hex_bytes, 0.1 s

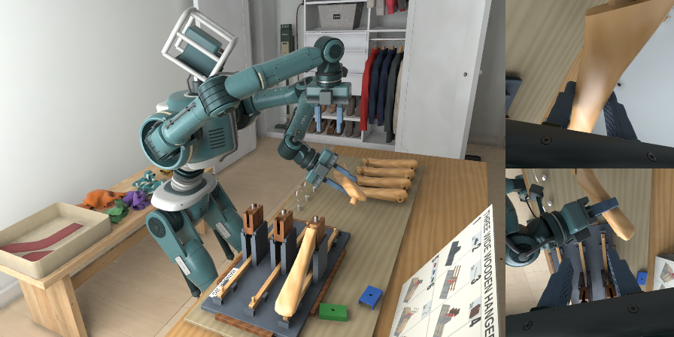R 192 337 1039, 4 100 6, 93 -1 -37, 44. L 259 527 1064, 82 53 -22, 56 -83 6, 35. Base. Camera 678, -2 40 92, 100 6 0

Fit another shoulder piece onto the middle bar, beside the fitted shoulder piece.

80D7FD84D80080080099375384B76C71F78D987FFE800800800
